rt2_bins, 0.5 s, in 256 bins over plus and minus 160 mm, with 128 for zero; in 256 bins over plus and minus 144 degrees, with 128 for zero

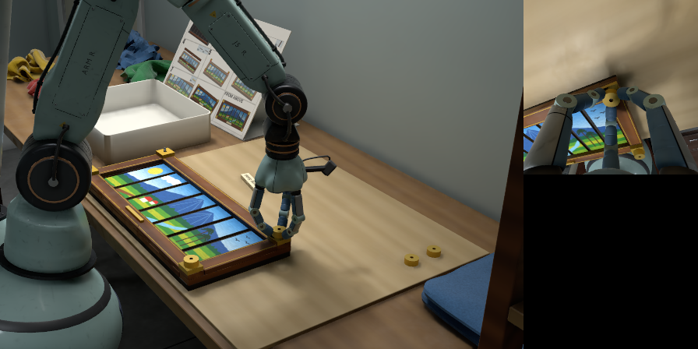R 322 -142 868, 0 0 -100, -79 -62 0, 21, tips 0 -17 147, 16 10 147, -16 10 146. Base. Camera -397 -1140 1561, 51 75 -43, 83 -55 2

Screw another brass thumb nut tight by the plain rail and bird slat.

0 128 128 128 128 128 87 242 128 119 132 139 135 134 118 134 133 128 128 128
